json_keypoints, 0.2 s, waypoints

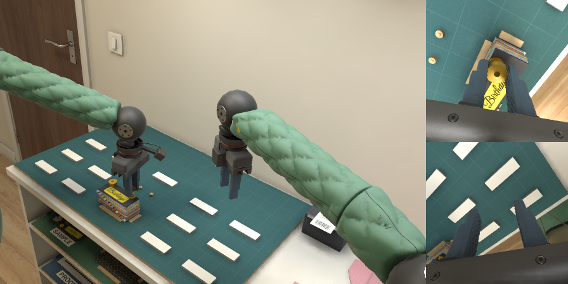R 705 183 1014, 0 0 -100, -29 -96 0, 42. L 585 443 899, 0 0 -100, -91 -42 0, 22. Camera 144 -369 1606, 58 64 -51, 77 -64 6
{"right": {"points": [705.0, 183.3, 1133.9, 713.7, 212.4, 1013.8, 695.6, 153.6, 1014.0]}, "left": {"points": [585.2, 443.2, 1019.1, 565.7, 434.2, 899.2, 604.0, 452.1, 899.0]}}

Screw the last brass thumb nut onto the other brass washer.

{"right": {"points": [704.7, 183.9, 1133.9, 713.4, 213.1, 1013.8, 695.3, 154.2, 1014.0]}, "left": {"points": [585.6, 443.4, 1015.3, 569.9, 435.7, 895.3, 601.2, 450.2, 895.2]}}
